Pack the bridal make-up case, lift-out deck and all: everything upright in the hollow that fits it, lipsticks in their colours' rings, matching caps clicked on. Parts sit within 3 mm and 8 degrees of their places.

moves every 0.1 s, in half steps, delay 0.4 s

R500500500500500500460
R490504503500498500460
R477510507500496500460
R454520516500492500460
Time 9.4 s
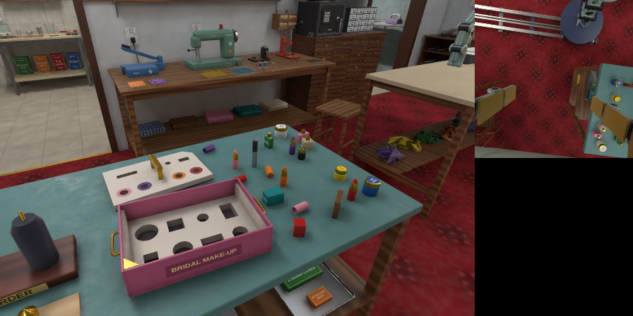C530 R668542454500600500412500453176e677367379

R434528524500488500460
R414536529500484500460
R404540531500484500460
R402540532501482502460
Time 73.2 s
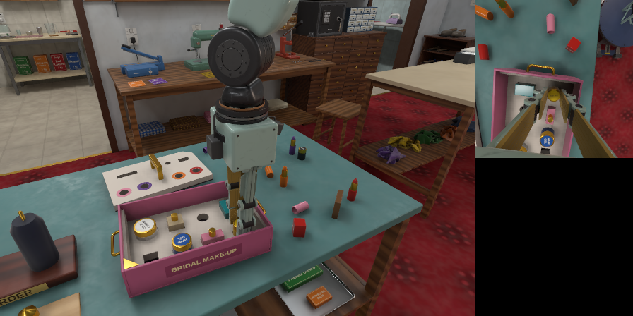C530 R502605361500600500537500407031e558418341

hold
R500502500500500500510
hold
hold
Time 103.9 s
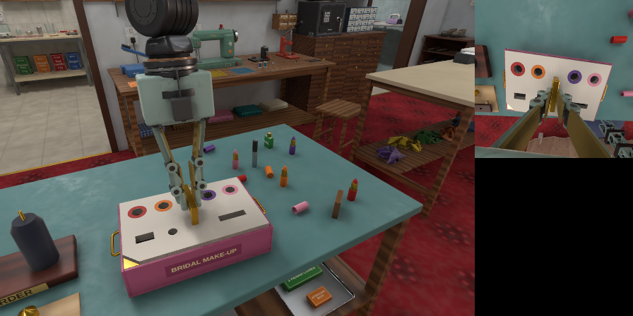C530 R476588362506599486593500537015e554426342

R500500500
hold
hold
hold
R500486500
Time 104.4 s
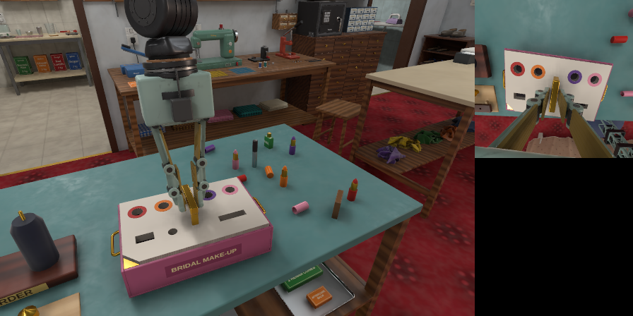C530 R476588362506599486593500537024e554426342

R500470500
R501452502
R506448504500502500500
R532454511502508499500
R559468520502516499500
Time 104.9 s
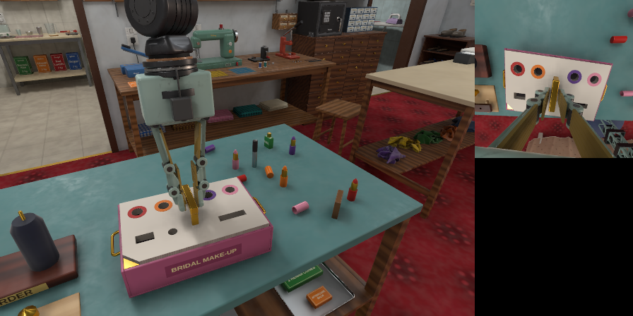C530 R476585362505599486593500537024e555424342

R581486529503522501500
R595498536503524501500
R602506535504526498500
R600508536504528498500
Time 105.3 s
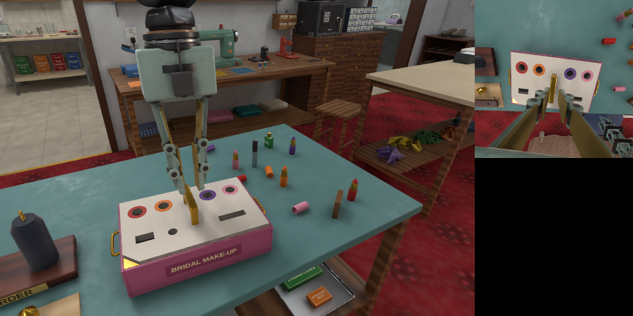C530 R481576363505599487594500533024e561414342

R598512537503526496500
R601514538505526496500
R598516537505526496500
R599516534505526496500
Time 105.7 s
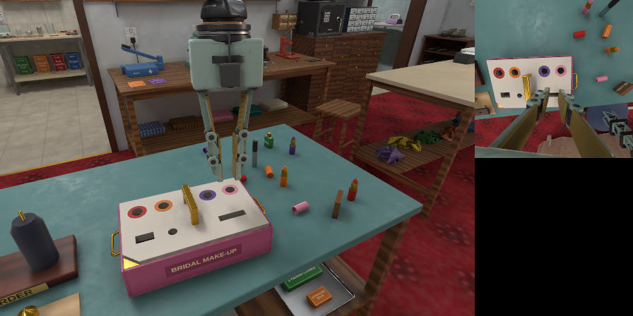C530 R504577371500599489599502512024e573402347

R600516536505526496500
R600516536505526496500
R600516536506526495500
R600516536506526495500
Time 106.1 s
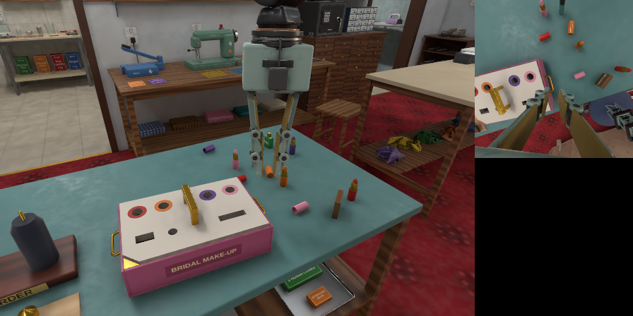C530 R526580379498600492600502492024e582396354

R599516534505526496500
R597518535505526496500
R595522534504524494500
R589524532504524494500
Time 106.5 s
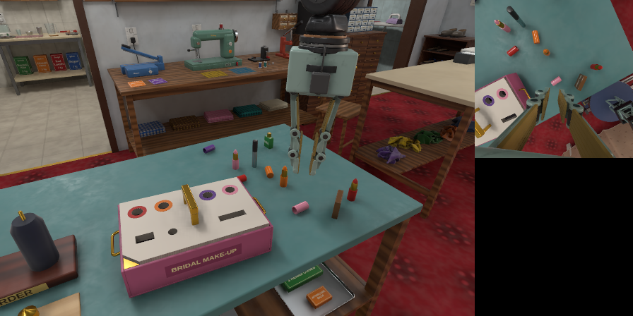C530 R545583386497600495597502475024e591392361

R576526528504520494500
R559526520504516494500
R535524512504510494500
R517520507503504496500
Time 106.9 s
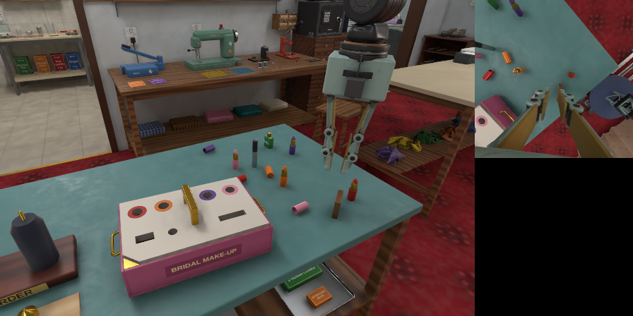C530 R568587394498600498589501454024e599392370

R506512504
hold
hold
hold
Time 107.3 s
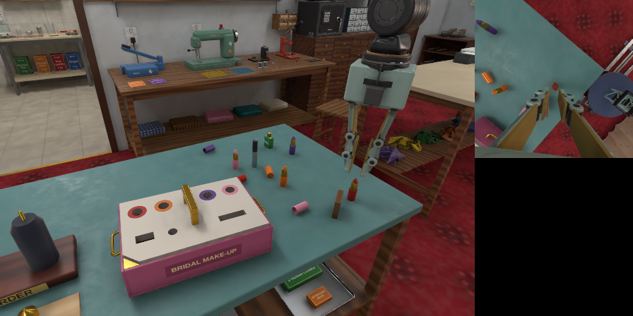C530 R577592397499600500585501447024e601394375

R500512500500500500510
R501524497
R500538500
R500546500
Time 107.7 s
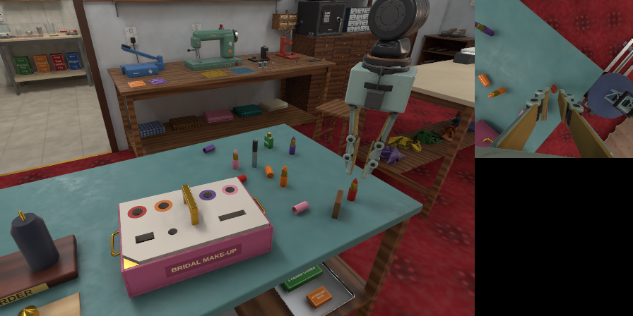C530 R577593398500600500585500447024e600395375

R500550500
R498546501
R500534500
R500522500
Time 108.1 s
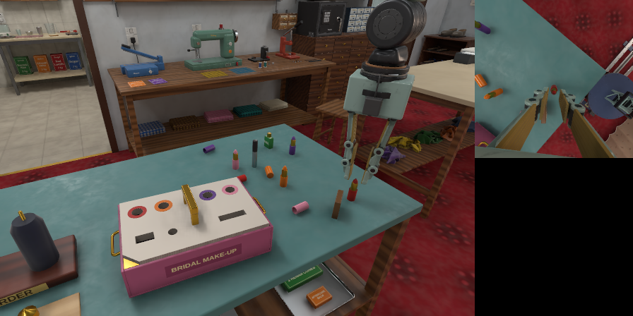C530 R577599397500600500585500447034e596401379

hold
hold
hold
hold
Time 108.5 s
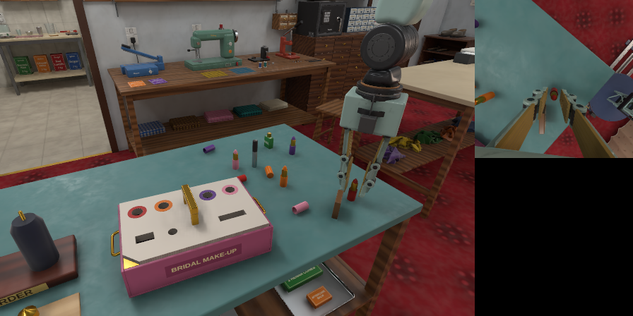C530 R577608397500600500585500447034e593408383

R500502500500500500479
hold
hold
hold
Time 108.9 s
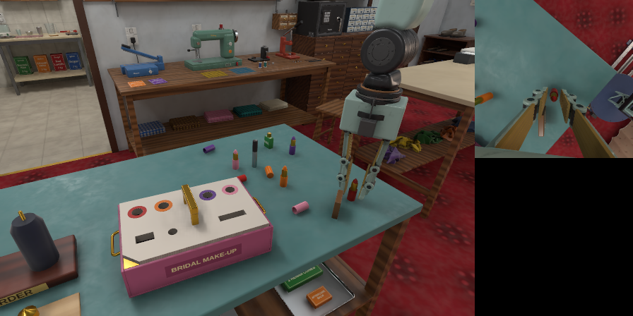C530 R577609397500600500585500447034e593408383

hold
hold
R500496500500500500492
R500484500
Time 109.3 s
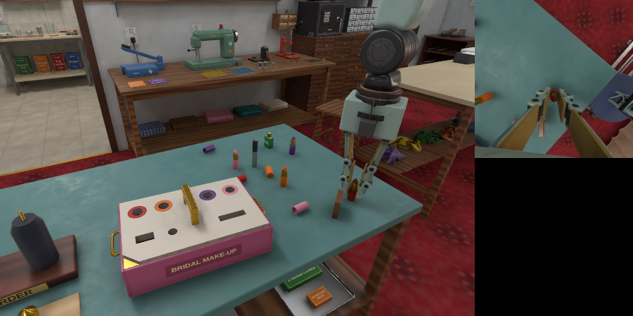C530 R577609397500600500585500447019e592408383

R497466499
R484442494
R464424491
R441426484499498498500
R421438479499496498500
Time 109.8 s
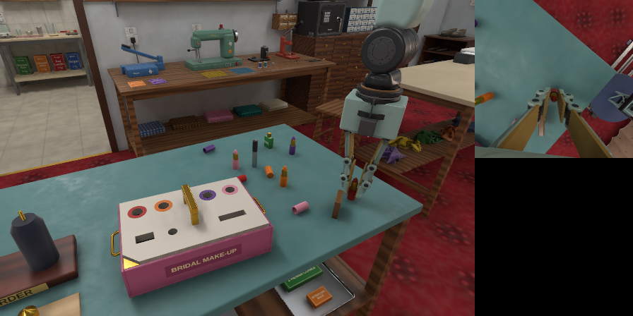C530 R577606397500600500585500447019e594405381

R405454475499496498500
R399464471498496501500
R397474470499496503500
R394480470499496503500
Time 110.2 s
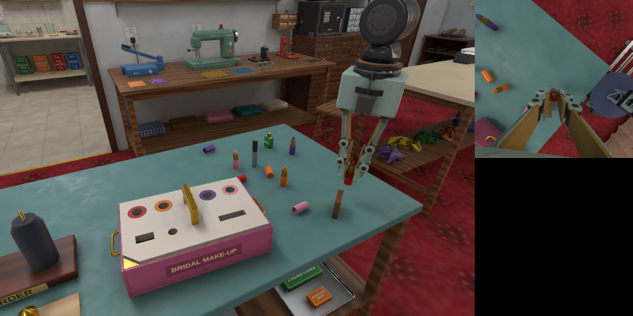C530 R568591395500600500585501448019e595394369

R394484470499496503500
R395486471
R395486471498496505500
R395486471
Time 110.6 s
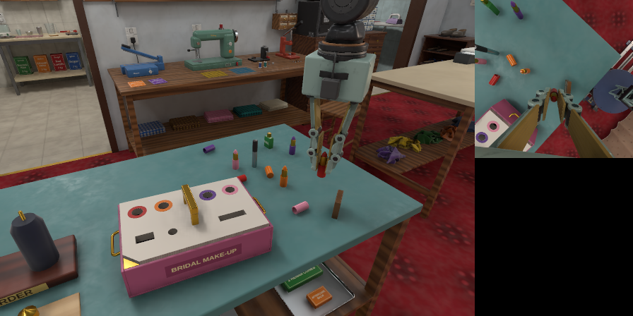C530 R543583388501600501587499451019e587394358

R394486470500496504500
R395486471500496504500
R395486471500496504500
R395486471499496503500
